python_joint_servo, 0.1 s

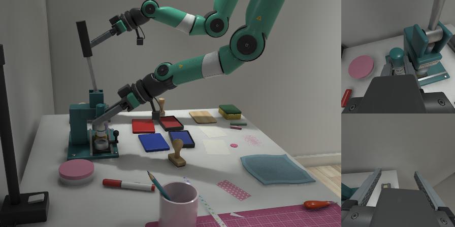R joints 0 12 96 0 -51 0, 535 -200 282, 84 0 -54, 0 -100 0, 80. L joints -18 9 61 -43 -22 51, 472 106 112, 82 -1 -58, -1 -100 0, 23. Torso joints 573. Base. Camera 318 1036 491, -6 -93 -35, -100 4 5
right.servo_j([0.000, 0.213, 1.683, 0.001, -0.897, -0.001])
right.gripper.move(0.080)
left.servo_j([-0.322, 0.151, 1.067, -0.742, -0.378, 0.892])
left.gripper.move(0.023)
torso.move(0.573)
base.move(0.000, 0.000, 0.000)

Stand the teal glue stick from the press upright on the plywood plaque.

right.servo_j([0.000, 0.212, 1.684, 0.000, -0.896, 0.000])
left.servo_j([-0.353, 0.023, 1.317, -0.618, -0.489, 0.763])
left.gripper.move(0.018)
